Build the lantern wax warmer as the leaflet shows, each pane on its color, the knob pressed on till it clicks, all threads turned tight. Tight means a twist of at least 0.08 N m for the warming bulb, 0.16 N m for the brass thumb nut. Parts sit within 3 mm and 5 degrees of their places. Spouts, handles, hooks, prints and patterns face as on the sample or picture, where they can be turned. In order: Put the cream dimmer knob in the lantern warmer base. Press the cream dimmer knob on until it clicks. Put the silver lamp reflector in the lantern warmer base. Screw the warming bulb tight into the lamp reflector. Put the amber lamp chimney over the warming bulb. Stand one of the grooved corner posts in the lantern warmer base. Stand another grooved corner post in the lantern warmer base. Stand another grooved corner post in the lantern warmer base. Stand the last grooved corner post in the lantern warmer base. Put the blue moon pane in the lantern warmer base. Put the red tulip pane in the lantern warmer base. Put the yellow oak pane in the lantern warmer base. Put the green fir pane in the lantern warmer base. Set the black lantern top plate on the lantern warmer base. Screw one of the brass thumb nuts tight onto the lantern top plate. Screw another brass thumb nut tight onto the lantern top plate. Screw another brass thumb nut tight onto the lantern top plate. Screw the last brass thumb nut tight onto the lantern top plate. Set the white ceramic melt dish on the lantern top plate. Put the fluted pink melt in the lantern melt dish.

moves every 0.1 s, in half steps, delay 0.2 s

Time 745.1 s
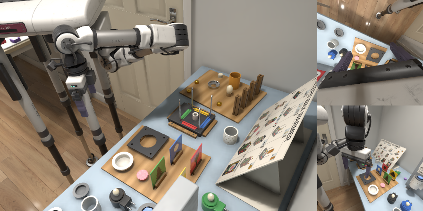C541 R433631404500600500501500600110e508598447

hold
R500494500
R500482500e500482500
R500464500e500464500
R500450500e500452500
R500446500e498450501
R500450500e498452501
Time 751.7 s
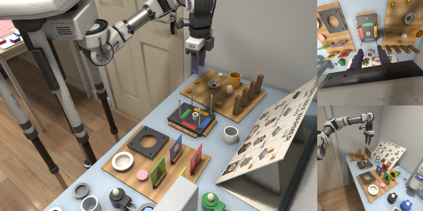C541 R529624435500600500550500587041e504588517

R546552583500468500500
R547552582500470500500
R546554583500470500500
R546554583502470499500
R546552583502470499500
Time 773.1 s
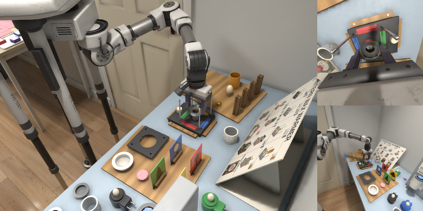C541 R526671431501600500422501562057e507605520

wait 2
R500508500
R500518500
R500522500
R500520500
R500516500
R499514498
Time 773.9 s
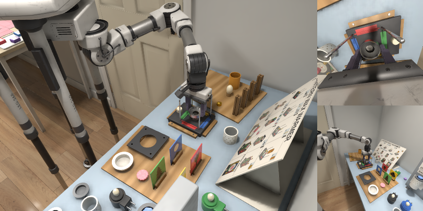C541 R526674431501600500422501562057e508607520

R500508500
hold
hold
hold
R500510500
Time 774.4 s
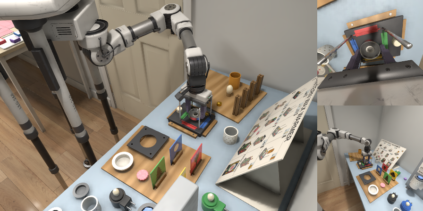C541 R526677431501600500422501562057e508608520

R500520500
R500522500
R500518500
R499510498
hold
R500500500
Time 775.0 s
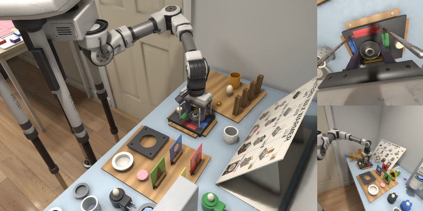C541 R526681431501600500422501562057e508610519

hold
R500500500500500500512
R500500500
hold
hold
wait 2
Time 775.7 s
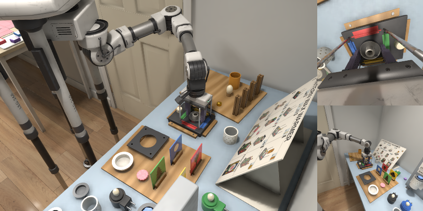C541 R526681431501600500422501562066e508610519

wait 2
R500486500
R500468500
R500436500
R500414500
R500398500
R501396502500496500500
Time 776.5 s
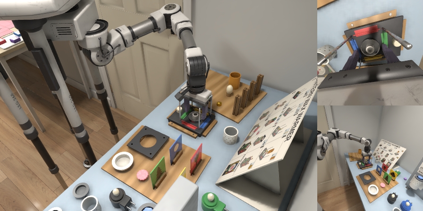C541 R526675431501600500422501562069e508607520

R509410508500486500500
R519432515501470502476
R533464527501450502500
R542486536500432500500
R549502541500424500500
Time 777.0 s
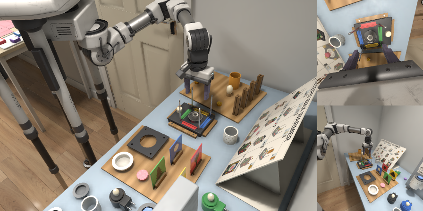C541 R528651433501600500416501554069e504595520

R550508543500422500500
R550512543500422500500e489498516
R550514543500420500500
R550516543500420500500
R550516543500422500500
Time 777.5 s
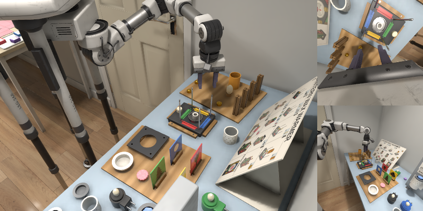C541 R538650442500600500400500499045e500592525

R549516541500422500500
R549514541502422499500
R549514541502422499500
R550514543500422500500
R550516543500420500500
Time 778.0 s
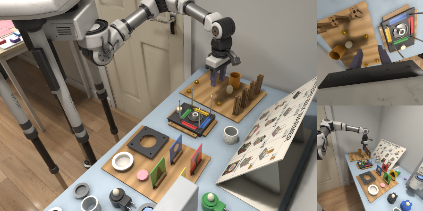C541 R551654453500600500425500434045e498591527

R549514541500422500500
R547514539500424500500
R546516538502428499500
R535524529502444499500
R522532519500464500500
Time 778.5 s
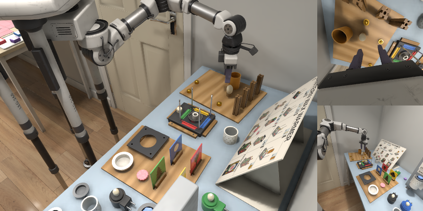C541 R564658465499600500491500400045e499591527

R510534510499484498500
R505530504
R500518500
R499506498500500500500
hold
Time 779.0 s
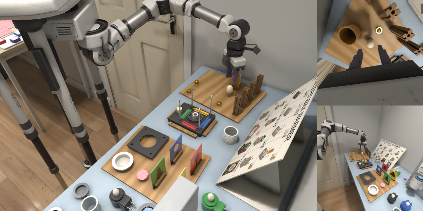C541 R569666470500600500520500402045e500594526

hold
R500500500
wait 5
R500510500
R500520500
R500532500
R499538498
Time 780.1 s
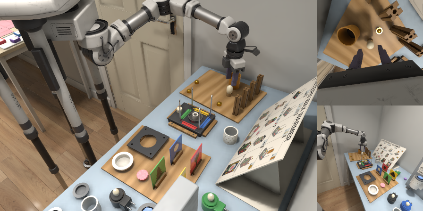C541 R569668470500600500520500402045e500594527

R499540498
R497540500
R498532501
R500522500
R500512500
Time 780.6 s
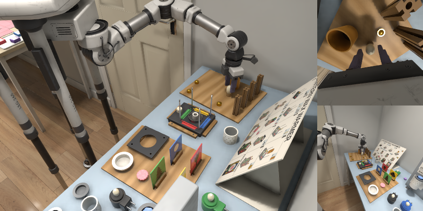C541 R569676470500600500520500402045e501599527

hold
hold
R500498500500500500496
hold
hold
hold
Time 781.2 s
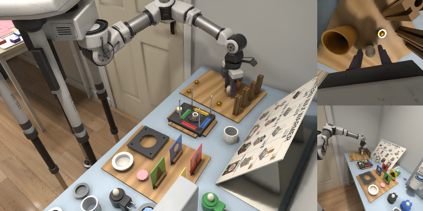C541 R569680470500600500520500402045e502600527

R500500500500500500496
R500500500500500500496
R500502500500500500496
R500502500500500500496
R500500500500500500496
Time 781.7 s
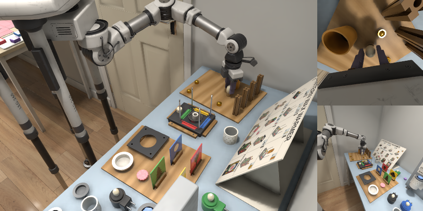C541 R569679470500600500520500402037e502600527

R500500500500500500496
R500500500500500500496
R500500500500500500496
R500500500500500500496
hold
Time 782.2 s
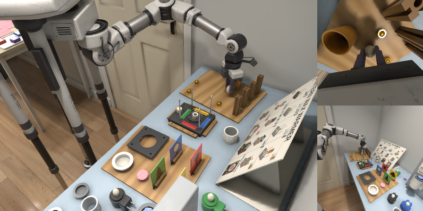C541 R569680470500600500520500402027e502600527

R499500498500500500496
hold
R500500500
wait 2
R500484500
R499466498
R492448493500494500500
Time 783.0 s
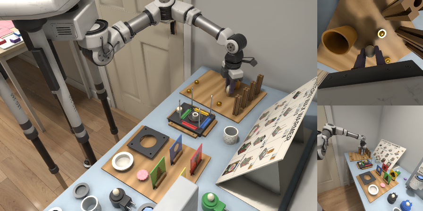C541 R569680470500600500520500402026e502600527

R484440485500486500500
R460440467500470500500e487464500
R441448452501456502500e490478503
R427452437501446502500e494494505
R424452432500442500500e497494500
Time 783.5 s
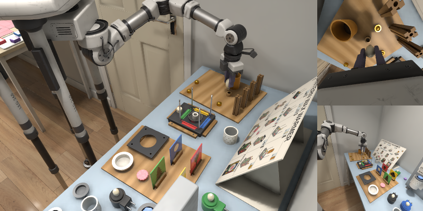C541 R567669467500600500527500404026e499593527

R421450432500440500500e499492496
R419450433498438501500e506494488
R418464432500436503500e514506485
R417482430500436503500e516502478
R421508432500438500500e515492471
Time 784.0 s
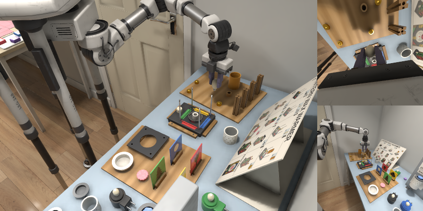C541 R546654449501600500573499432026e499591526

R428530439500444500500
R448548454500458500500
R467552473498474501500
R485546486498486501500
R495534496
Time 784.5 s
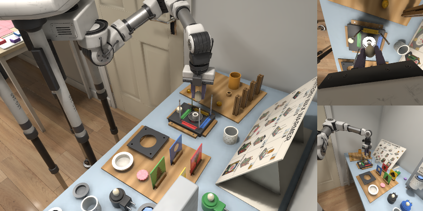C541 R528658433501600500597499475026e503589519

R500520500
hold
hold
hold
hold
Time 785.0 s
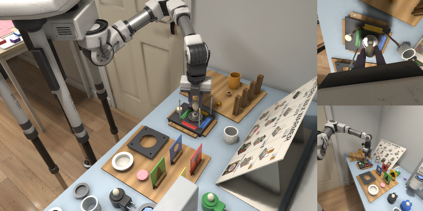C541 R526665431500600500598499480026e504592518

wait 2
R502510499
R502520499
R502524499
R500522500
R500520500
R500516500
R500508500
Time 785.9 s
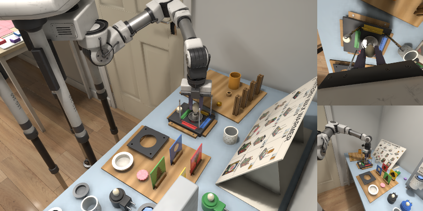C541 R526669431500600500598500480026e505594518

hold
hold
R501502502500544500500
R501502502500590500500
R501502502502612499500
